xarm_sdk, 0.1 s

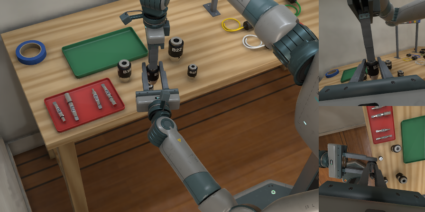R 415 -475 229, 0 0 -100, -34 -94 0, 16. L 413 -479 204, -34 -94 0, -94 34 0, 43. Camera 870 407 1242, -30 -55 -78, -89 45 3
right.set_servo_cartesian([414.5, -474.6, 228.8, -179.9, -0.1, -20.1])
right.set_gripper_position(109)
left.set_servo_cartesian([413.2, -479.5, 203.9, 136.2, -89.8, -66.0])
left.set_gripper_position(282)

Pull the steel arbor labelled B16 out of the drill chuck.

right.set_servo_cartesian([415.1, -473.8, 278.4, -179.9, -0.2, -20.2])
right.set_gripper_position(1)
left.set_servo_cartesian([414.3, -479.7, 183.5, 92.4, -89.8, -22.3])
left.set_gripper_position(215)
